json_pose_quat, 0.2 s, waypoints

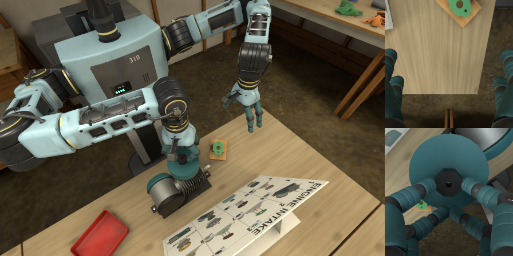R 431 18 230, 1 0 -100, -65 -76 -1, 24, tips 18 -20 131, 19 20 131, -19 6 127, -19 -6 127. L 410 265 215, -1 0 -100, -100 1 1, 112, tips 19 66 131, 19 -66 131, -19 -66 131, -19 66 131. Base. Camera 706 -87 723, -54 28 -79, 54 84 -7
{"right": {"position": [0.431, 0.018, 0.230], "rotation": [0.003, -0.939, 0.344, -0.002], "gripper": 0.024, "thumb": [0.018, -0.020, 0.131], "index": [0.019, 0.020, 0.131], "middle": [-0.019, 0.006, 0.127], "ring": [-0.019, -0.006, 0.127]}, "left": {"position": [0.410, 0.265, 0.215], "rotation": [0.001, 0.705, -0.709, -0.003], "gripper": 0.112, "thumb": [0.019, 0.066, 0.131], "index": [0.019, -0.066, 0.131], "middle": [-0.019, -0.066, 0.131], "ring": [-0.019, 0.066, 0.131]}, "base": [0.000, 0.000, 0.000]}

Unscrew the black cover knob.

{"right": {"position": [0.430, 0.017, 0.229], "rotation": [0.002, -0.947, 0.322, -0.002], "gripper": 0.008, "thumb": [0.018, -0.007, 0.127], "index": [0.019, 0.003, 0.124], "middle": [-0.019, 0.003, 0.126], "ring": [-0.019, -0.003, 0.126]}}
